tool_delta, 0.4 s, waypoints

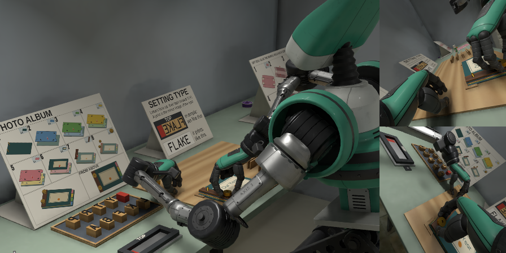R 110 703 1562, -1 100 1, -98 -1 18, 23, tips 15 28 124, 24 64 125, 6 67 126, -10 43 56, -22 41 51. L -41 716 1624, 33 86 40, -27 49 -83, 12, tips 15 -34 124, 21 -61 126, 4 -61 125, -12 -61 122, -28 -64 109. Base. Camera 1522, 0 31 95, 100 0 0

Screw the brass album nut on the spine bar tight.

R498500500500503416508t500496500i500505500m501503500r500498506l501498507 L499505507499500500520t496519503i500500500m500500500l500500500
